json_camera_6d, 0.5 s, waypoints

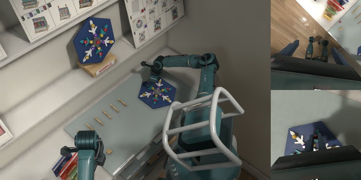R 86 -38 1725, -25 56 79, 24 -75 61, 15. L -147 288 1015, 1 63 77, 27 -75 61, 110. Base. Camera 1354, -1 -64 -77
{"right": {"position": [0.086, -0.038, 1.725], "rotation": [-0.939, -0.339, -0.056, 0.236, -0.754, 0.613], "gripper": 0.015}, "left": {"position": [-0.147, 0.288, 1.015], "rotation": [-0.964, -0.201, 0.174, 0.266, -0.746, 0.611], "gripper": 0.110}, "base": [0.000, 0.000, 0.000]}

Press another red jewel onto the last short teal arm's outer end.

{"right": {"position": [0.086, -0.031, 1.734], "rotation": [-0.939, -0.339, -0.056, 0.236, -0.755, 0.612], "gripper": 0.000}, "left": {"position": [-0.147, 0.288, 1.015], "rotation": [-0.964, -0.201, 0.174, 0.266, -0.746, 0.611], "gripper": 0.110}, "base": [0.000, 0.000, 0.000]}
